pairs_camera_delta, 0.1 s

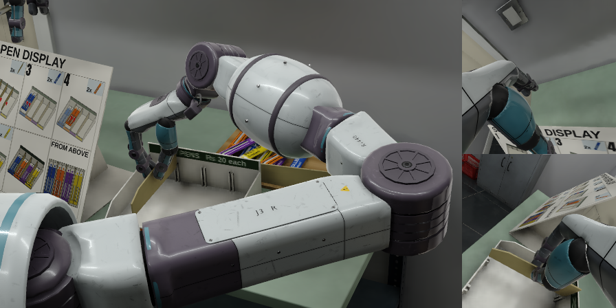R -145 28 1442, -2 86 52, -93 -21 30, 0, tips 22 48 153, 30 66 154, 6 67 154. L -393 -261 1498, 5 85 52, -9 52 -85, 119, tips 22 14 152, 30 -130 154, 6 -130 154. Base. Camera 852, -5 -85 -52

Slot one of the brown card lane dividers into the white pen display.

R: position x=+1 y=+1 z=+2 rotation rx=+0.0 ry=-0.2 rz=-0.1 grip=+1 thumb thumb_x=+3 thumb_y=+16 thumb_z=-6 index index_x=+0 index_y=-10 index_z=-5 middle middle_x=+0 middle_y=-5 middle_z=-2 | L: position x=+0 y=+0 z=+0 | base forward=+0 left=+0 turn_left=+0.0
